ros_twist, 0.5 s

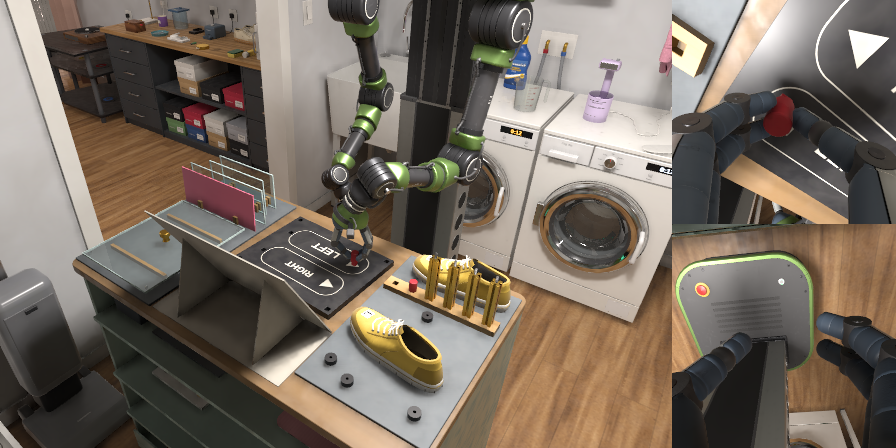R 189 -142 708, 0 -1 -100, 0 -100 1, 50, tips 0 -34 146, 12 33 146, -12 33 146. L 521 84 943, -4 8 -100, 48 -87 -9, 10, tips 0 13 144, 12 -14 146, -12 -14 146. Base. Camera 1422 671 1748, -68 -48 -55, -58 81 0

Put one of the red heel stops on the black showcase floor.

right_twist: {linear: {x: 0.000, y: 0.001, z: -0.001}, angular: {x: 0.00, y: 0.00, z: 0.00}}
right_gripper: {position: 0.050}
right_thumb: {thumb_x: 0.000, thumb_y: 0.000, thumb_z: 0.000}
right_index: {index_x: 0.000, index_y: 0.000, index_z: 0.000}
right_middle: {middle_x: 0.000, middle_y: 0.000, middle_z: 0.000}
left_twist: {linear: {x: 0.056, y: -0.262, z: 0.006}, angular: {x: 0.01, y: 0.01, z: -0.04}}
left_gripper: {position: 0.000}
left_thumb: {thumb_x: 0.000, thumb_y: 0.000, thumb_z: 0.000}
left_index: {index_x: 0.000, index_y: 0.000, index_z: 0.000}
left_middle: {middle_x: 0.000, middle_y: 0.000, middle_z: 0.000}
cmd_vel: {linear: {x: 0.000, y: 0.000}, angular: {z: 0.000}}
